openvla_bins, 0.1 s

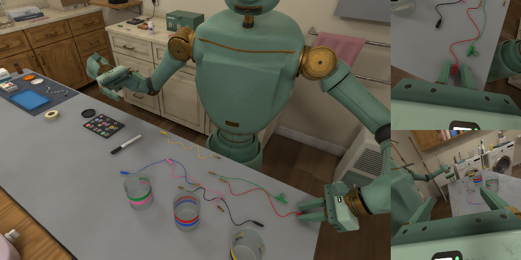R -227 -144 770, 75 48 -45, -66 57 -49, 110. L 302 231 615, -64 42 65, 32 -62 72, 26. Camera 593, 0 -76 -65

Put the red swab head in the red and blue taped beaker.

128 128 128 128 128 128 255 128 130 129 128 128 128 60
